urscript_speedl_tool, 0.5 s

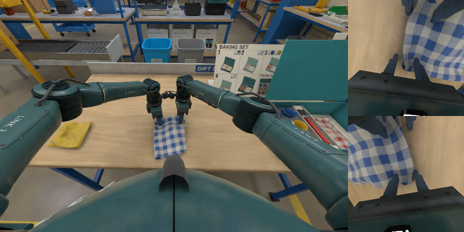R 30 531 448, -9 99 -13, -12 12 99, 40. L -74 535 439, 11 99 -5, 15 -6 -99, 42. Base. Head 0 49. Camera 549, 0 75 66, 100 0 0

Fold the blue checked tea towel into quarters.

speedl(in_tool([0.000, -0.011, 0.002, 0.03, -0.01, 0.00]), a=5) # right
rq_move(180) # right
speedl(in_tool([0.000, 0.009, 0.001, -0.02, 0.01, 0.00]), a=5) # left
rq_move(178) # left
set_base([0.000, 0.000, 0.000])
set_head([0.00, 0.00])
